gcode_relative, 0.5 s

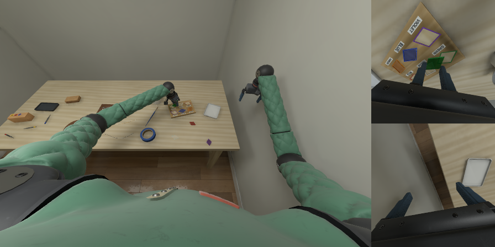R 825 -344 218, 0 0 -100, 0 100 0, 110. L 870 199 59, 22 -14 -97, 55 83 0, 33. Camera 138 10 835, 57 8 -82, 14 -99 0

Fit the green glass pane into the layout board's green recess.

T1 G91 G1 X0.0 Y0.4 Z0.1
T2 G91 G1 X14.8 Y24.3 Z-11.4 A-0.1 B0.1 C0.2 S29.4
